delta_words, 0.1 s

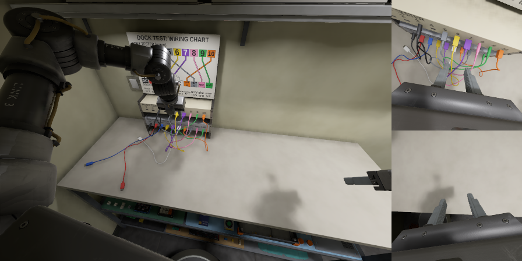R 504 407 207, -2 90 43, 100 -1 6, 50. L -98 404 541, 4 92 40, 99 0 -11, 36. Base. Camera 650, 0 69 73, 100 0 0

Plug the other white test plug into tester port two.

R left 1 tipaway 0 L left 54 up 1 near 18 tipaway 2 ccw 10 open 13 B500500500
